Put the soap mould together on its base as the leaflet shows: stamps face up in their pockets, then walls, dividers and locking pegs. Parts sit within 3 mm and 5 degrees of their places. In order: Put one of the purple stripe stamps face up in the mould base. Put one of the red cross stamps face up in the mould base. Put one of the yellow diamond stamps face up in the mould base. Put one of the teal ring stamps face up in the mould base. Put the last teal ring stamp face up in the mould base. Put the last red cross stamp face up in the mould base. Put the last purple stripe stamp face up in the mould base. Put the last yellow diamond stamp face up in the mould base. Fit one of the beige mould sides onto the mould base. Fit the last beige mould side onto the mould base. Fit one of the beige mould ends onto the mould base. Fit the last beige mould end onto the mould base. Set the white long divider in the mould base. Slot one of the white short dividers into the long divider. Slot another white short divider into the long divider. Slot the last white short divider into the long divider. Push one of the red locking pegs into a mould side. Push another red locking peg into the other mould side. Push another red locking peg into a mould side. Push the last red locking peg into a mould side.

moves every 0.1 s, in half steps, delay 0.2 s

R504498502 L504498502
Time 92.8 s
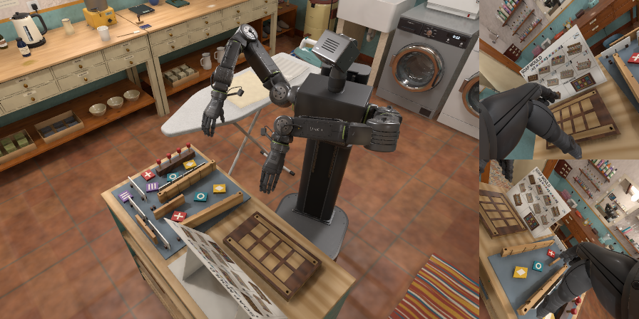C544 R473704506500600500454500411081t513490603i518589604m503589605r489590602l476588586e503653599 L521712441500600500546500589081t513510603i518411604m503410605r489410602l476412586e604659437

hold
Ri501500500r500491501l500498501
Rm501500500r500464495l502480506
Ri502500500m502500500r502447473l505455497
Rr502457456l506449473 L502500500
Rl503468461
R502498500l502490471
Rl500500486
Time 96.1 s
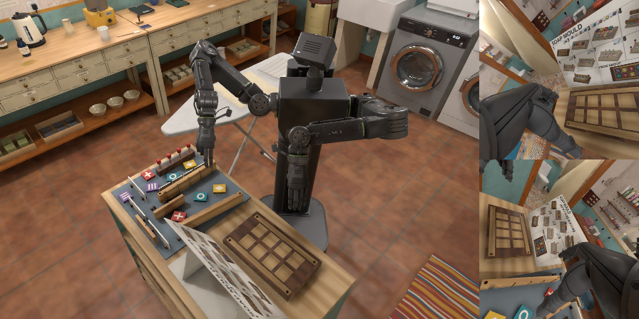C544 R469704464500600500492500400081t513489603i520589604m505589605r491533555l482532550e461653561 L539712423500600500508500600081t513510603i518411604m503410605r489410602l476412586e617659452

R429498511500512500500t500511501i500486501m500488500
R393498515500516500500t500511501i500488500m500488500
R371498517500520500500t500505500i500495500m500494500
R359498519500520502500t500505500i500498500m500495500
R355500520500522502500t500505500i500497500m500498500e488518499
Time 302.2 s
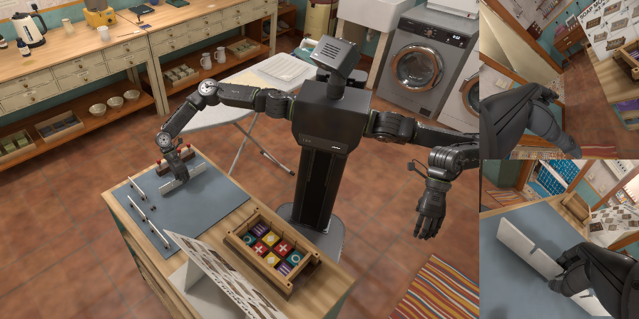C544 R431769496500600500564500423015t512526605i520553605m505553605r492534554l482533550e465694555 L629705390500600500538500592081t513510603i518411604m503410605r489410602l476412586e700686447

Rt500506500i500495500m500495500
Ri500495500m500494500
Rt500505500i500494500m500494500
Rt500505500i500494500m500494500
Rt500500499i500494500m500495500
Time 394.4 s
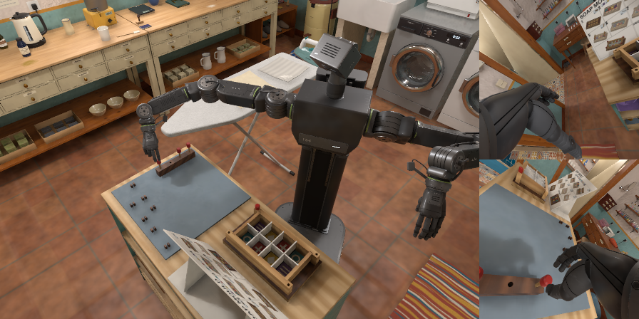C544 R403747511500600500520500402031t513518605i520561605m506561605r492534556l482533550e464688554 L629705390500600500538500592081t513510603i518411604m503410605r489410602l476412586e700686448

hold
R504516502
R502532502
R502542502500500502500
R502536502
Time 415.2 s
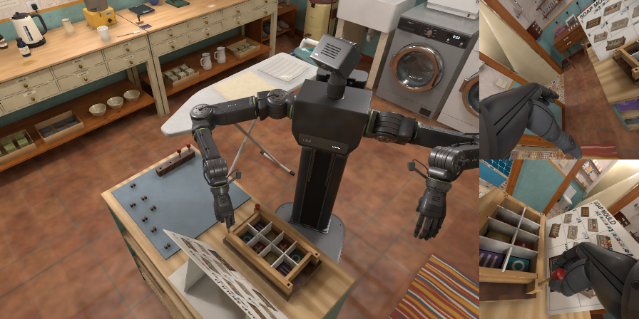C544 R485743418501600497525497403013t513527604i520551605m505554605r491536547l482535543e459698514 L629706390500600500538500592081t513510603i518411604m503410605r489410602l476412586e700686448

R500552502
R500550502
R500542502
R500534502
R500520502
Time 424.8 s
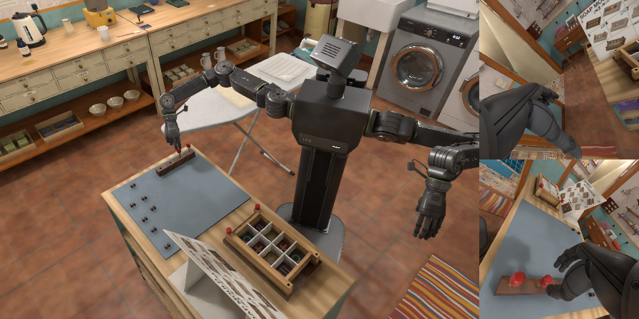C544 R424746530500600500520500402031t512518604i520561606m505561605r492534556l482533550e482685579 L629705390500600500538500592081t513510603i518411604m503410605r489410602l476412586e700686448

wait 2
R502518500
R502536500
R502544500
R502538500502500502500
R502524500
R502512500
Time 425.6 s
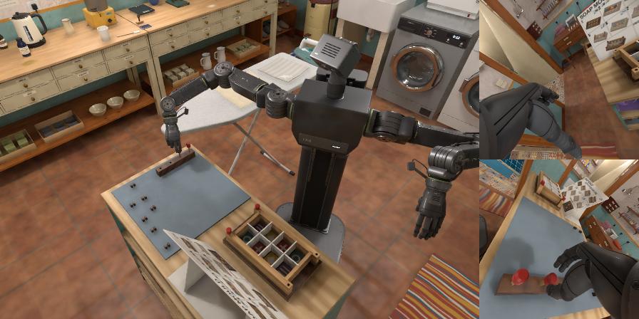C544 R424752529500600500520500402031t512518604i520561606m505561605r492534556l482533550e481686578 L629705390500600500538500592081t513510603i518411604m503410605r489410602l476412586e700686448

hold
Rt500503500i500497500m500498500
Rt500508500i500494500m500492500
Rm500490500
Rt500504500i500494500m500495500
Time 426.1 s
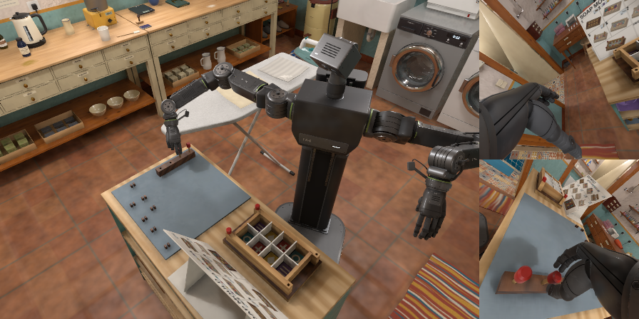C544 R424754529499600501520501402025t512521604i520559606m505558605r492534556l482533550e481687578 L629705390500600500538500592081t513510603i518411604m503410605r489410602l476412586e700686448

Rt500504500i500494500m500496500
Rt500502499i500498499m500499499
Rt501505498i500499499m500497499r500500498l500500498
Rt501506498
Rt500507498i500497499m500496499r500500497
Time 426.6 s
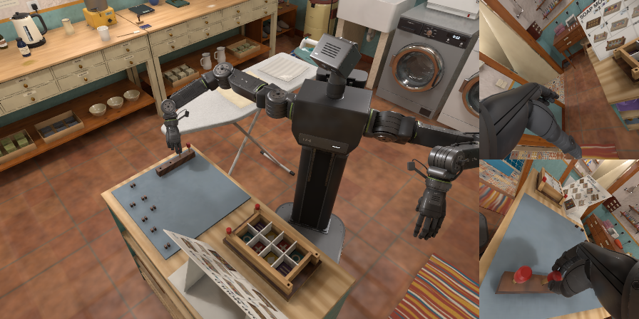C544 R424754529499600501520501402016t513525604i520553605m505553605r492534555l482533549e481687578 L629705390500600500538500592081t513510603i518411604m503410605r489410602l476412586e700686448

Rt500506499l500500498
Rr500500498
Rm500496499r500500498l501500498
Rt500507499r500500498l501501498
Rt500507498r500500498
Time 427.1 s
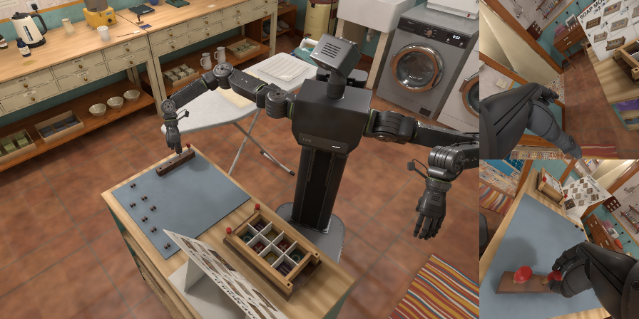C544 R424754529499600501520501402014t513526604i520553605m506552606r492534551l483534545e481687578 L629705390500600500538500592081t513510603i518411604m503410605r489410602l476412586e700686448

Rm499495498r500500498
Ri499497500l500501499
Rt500507498r499501498
R502494502m500495498
R502488502t500508498l500500499
R502476502i500496499r500501499
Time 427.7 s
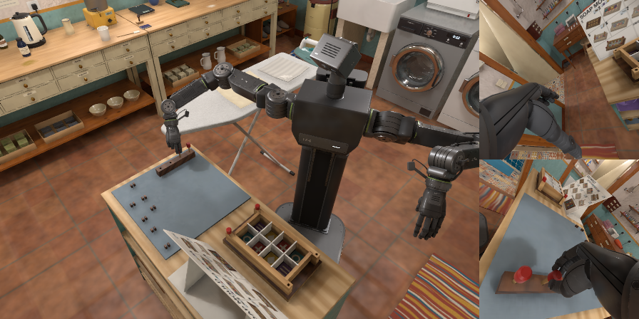C544 R424754529499600501520501402014t513526604i520552605m505552605r492535549l482535544e481687578 L629705390500600500538500592081t513510603i518411604m503410605r489410602l476412586e700686448

R502464500l500500499
R502456500r500501499
R500452500
R500456500
R502464502
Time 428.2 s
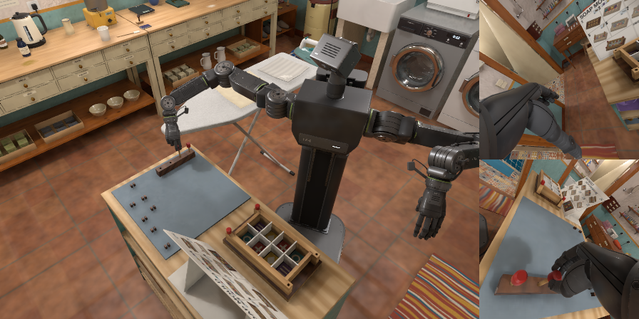C544 R424747529499600501520501402014t513526604i520552605m505552605r492536547l482535543e482685579 L629705390500600500538500592081t513510603i518411604m503410605r489410602l476412586e700686448

R502476502
hold
hold
hold
hold
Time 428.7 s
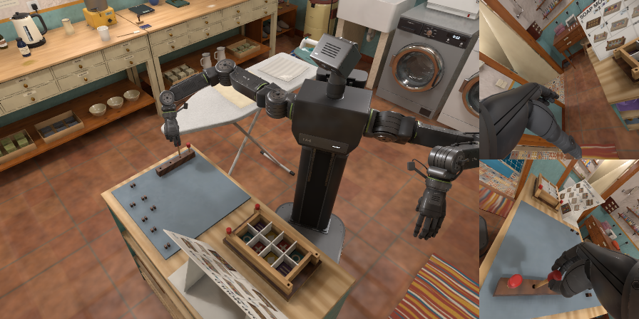C544 R424743529499600501520501402014t513526604i520552605m505552605r492536547l482535543e482684579 L629705390500600500538500592081t513510603i518411604m503410605r489410602l476412586e700686448

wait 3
R506474496
R513450489
R532428470
R553424450
R575434429498500498500
R592450412
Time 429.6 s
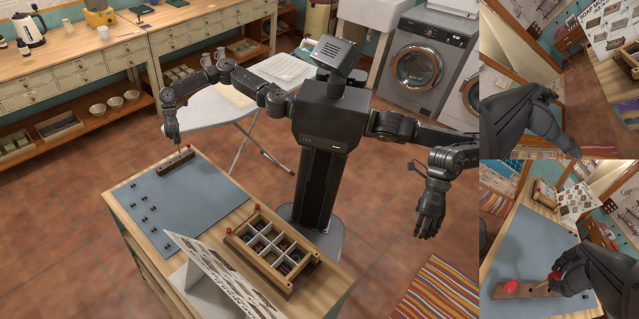C544 R426735527499600501520501402014t513526604i520552605m505552605r492536547l482535543e485681581 L629705390500600500538500592081t513510603i518411604m503410605r489410602l476412586e700685448

R602470403498498498500
R607484397
R609494396
R609496394
R609498394
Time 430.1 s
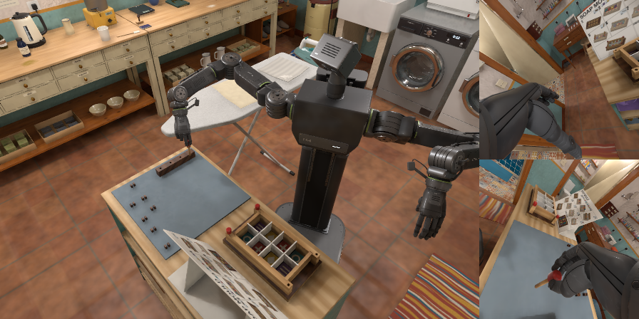C544 R444727509499600501521501402014t513526604i520552605m505552605r492536547l482535543e488677583 L629705390500600500538500592081t513510603i518411604m503410605r489410602l476412586e700685448

R609498394
R611500394496498498500
R611500394
R611500394
R609500394
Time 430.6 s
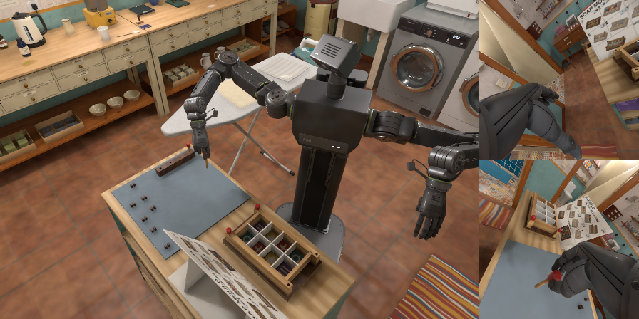C544 R465727487499600501521501402014t513526604i520552605m505552605r492536547l482535543e482674577 L629705390500600500538500592081t513510603i518411604m503410605r489410602l476412586e700685448

R609500394
R609500394
R611500394496498498500
R609498394
R609498394
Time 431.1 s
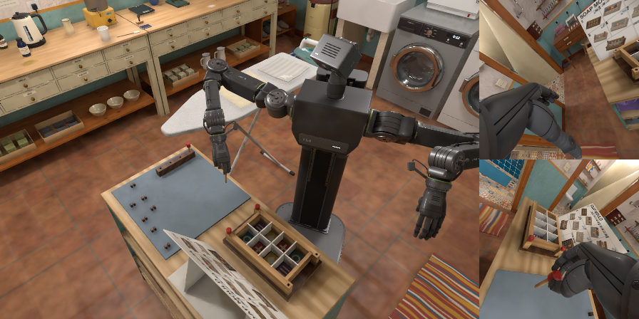C544 R486727466500600501522501402014t513526604i520552605m505552605r492536547l482535543e467679559 L629705390500600500538500592081t513510603i518411604m503410605r489410602l476412586e700685448

R609498396
R609498396e479592311
R609496396e497574312
R609496396498498500500e516542313
R609496396e526510324
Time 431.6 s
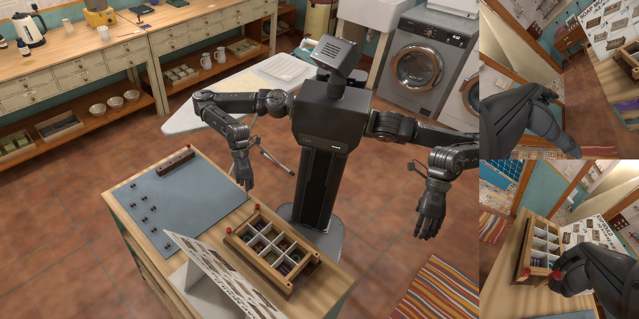C544 R507728445500600500523499403014t513526604i520552605m505552605r492536547l482535543e459699524 L629706390500600500538500592081t513510603i518411604m503410605r489410602l476412586e700686448

R609498396498498500500e537482335
R609498396e548458344
R607500399e557444356
R605500399496498500500e569452365
R605502399e576452377
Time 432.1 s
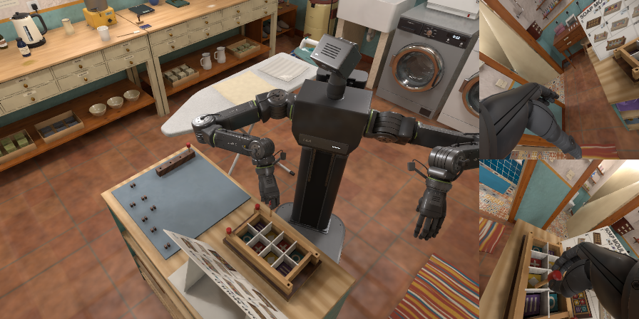C544 R528727423501600499524499403014t513526604i520552605m505552605r492536547l482535543e466696490 L629705390500600500538500592081t513510603i518411604m503410605r489410602l476412586e700686448

R603502399e586462384
R600508403e589478398
R592516410e588496412
R577524423
R560534440
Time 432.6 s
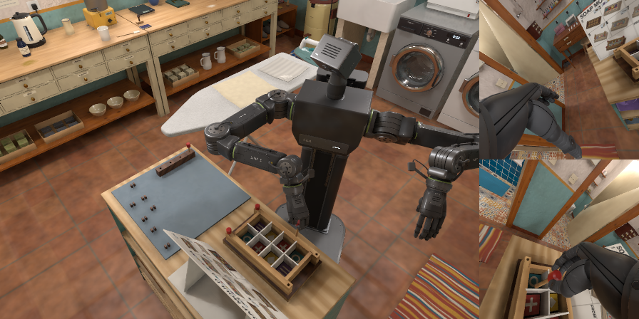C544 R549728402500600499524499403014t513526604i520552605m505552605r492536547l482535543e482690467 L629706390500600500538500592081t513510603i518411604m503410605r489410602l476412586e700686448

R538536461
R521536481
R505526492
hold
R498506502
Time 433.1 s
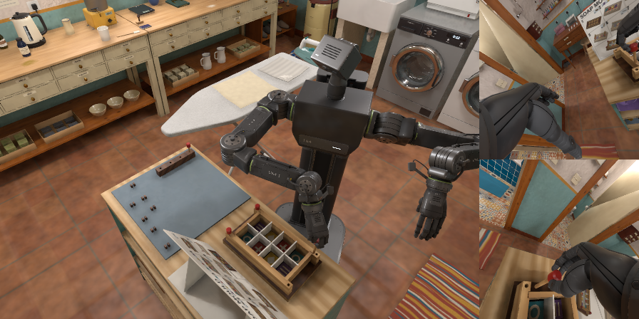C544 R559734392500600498524498403014t513526604i520552605m505552605r492536547l482535543e491693460 L629706390500600500538500592081t513510603i518411604m503410605r489410602l476412586e700686448

R498502502
hold
hold
hold
hold
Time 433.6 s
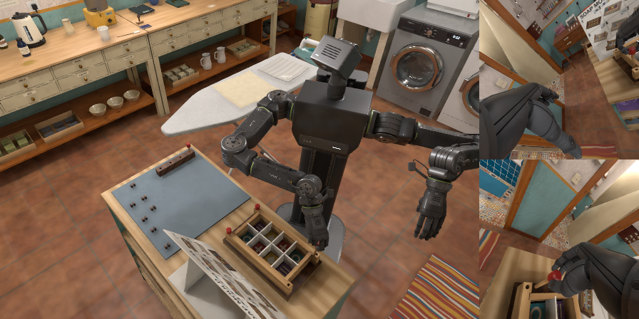C544 R559736391501600498524498403014t513526604i520552605m505552605r492536547l482535543e491694460 L629706390500600500538500592081t513510603i518411604m503410605r489410602l476412586e700686448

hold
hold
hold
R496498504
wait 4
R505498508500498500500
R511498513
R515498519498498498500
R517498521
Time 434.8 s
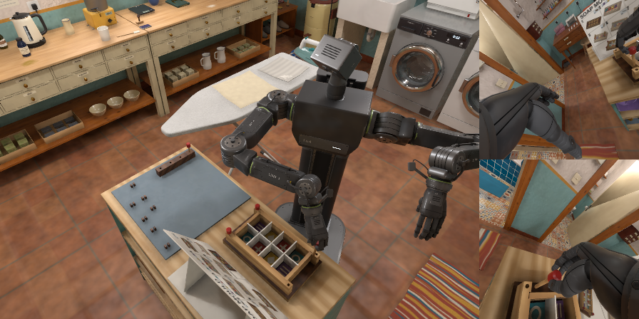C544 R559736392501600498525498403014t513526604i520552605m505552605r492536547l482535543e491694460 L629706390500600500538500592081t513510603i518411604m503410605r489410602l476412586e700686448

R511502515
R507504510
hold
hold
hold
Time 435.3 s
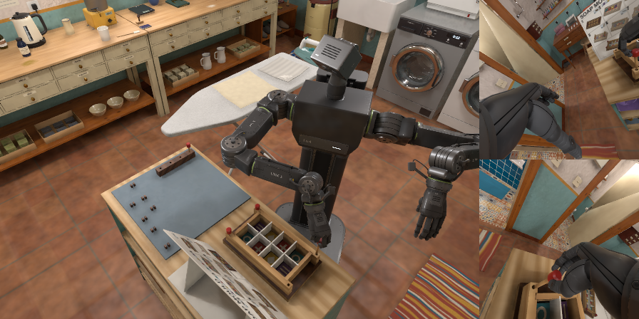C544 R562736394501600497525497403014t513526604i520552605m505552605r492536547l482535543e491694460 L629706390500600500538500592081t513510603i518411604m503410605r489410602l476412586e700686448

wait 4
R498500502
R498502502
R498506502
R498508504
R500510504
R500510504
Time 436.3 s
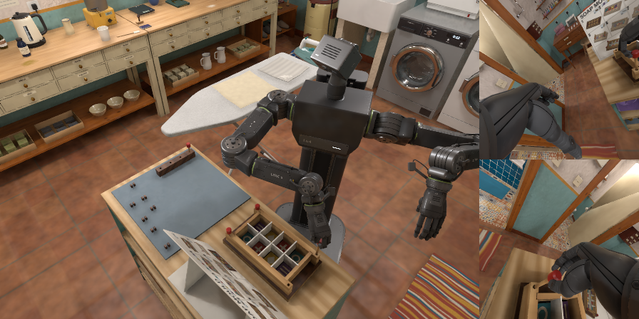C544 R562737394501600497525497403014t513526604i520552605m505552605r492536547l482535543e491695460 L629706390500600500538500592081t513510603i518411604m503410605r489410602l476412586e700686448

hold
hold
R498500502
hold
hold
hold
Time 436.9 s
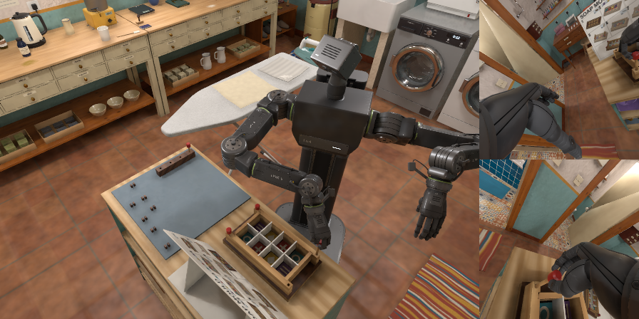C544 R562739394501600497525497403014t513526604i520552605m505552605r492536547l482535543e491696460 L629706390500600500538500592081t513510603i518411604m503410605r489410602l476412586e700686448

hold
R498514502
R500528502
R500542502
R500544504
R498546504e502518502
R498546504e500520504
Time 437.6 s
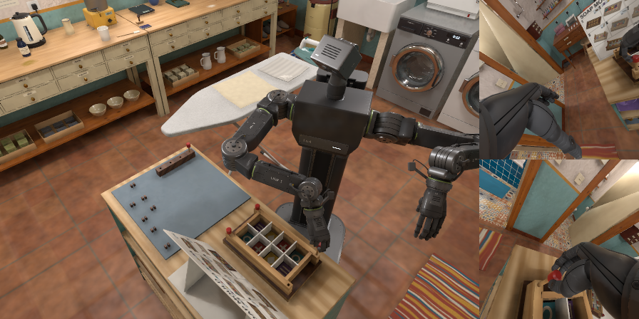C544 R562744394501600497525497403014t513526604i520552605m505552605r492536547l482535543e492699460 L629706390500600500538500592081t513510603i518411604m503410605r489410602l476412586e700686448

R498546502
R498544502
R498536502
R498526504
R500514504
